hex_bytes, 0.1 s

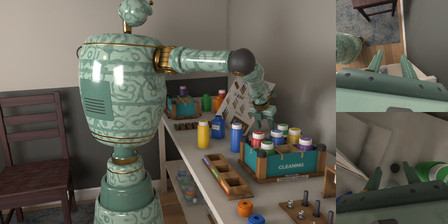R 436 448 1281, 30 90 32, 71 1 -70, 54. L -310 330 1917, -29 95 5, 17 0 99, 44. Base. Camera 1325, -1 27 96, 100 4 0

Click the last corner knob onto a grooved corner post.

7F480581180080080081780080080080080080098A800800800
